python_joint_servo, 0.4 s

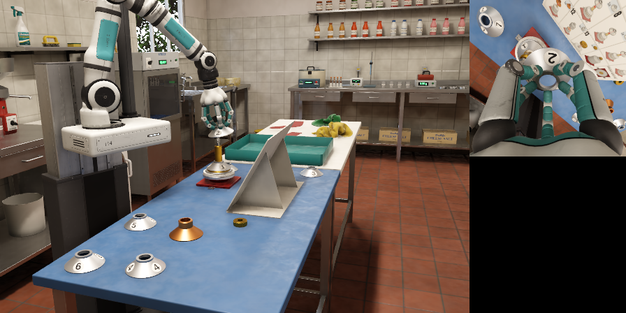R joints -71 5 127 -1 36 146, 207 421 261, 8 18 -98, 29 -95 -15, 40, tips 0 -27 146, 27 -9 147, 17 23 146, -17 23 146, -27 -9 146. Torso joints 738. Base. Camera 1403 -775 543, -66 71 -24, 73 68 -2
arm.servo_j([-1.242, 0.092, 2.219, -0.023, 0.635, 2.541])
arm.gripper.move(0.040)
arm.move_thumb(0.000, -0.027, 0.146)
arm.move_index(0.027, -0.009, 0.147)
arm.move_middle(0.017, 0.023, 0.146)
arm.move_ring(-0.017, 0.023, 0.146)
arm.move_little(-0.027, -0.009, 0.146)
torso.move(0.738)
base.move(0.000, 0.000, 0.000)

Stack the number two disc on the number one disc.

arm.servo_j([-1.358, 0.279, 2.005, 0.002, 0.852, 2.512])
arm.gripper.move(0.025)
arm.move_thumb(0.000, -0.025, 0.145)
arm.move_index(0.020, -0.007, 0.144)
arm.move_middle(0.014, 0.019, 0.144)
arm.move_ring(-0.013, 0.018, 0.144)
arm.move_little(-0.021, -0.007, 0.144)
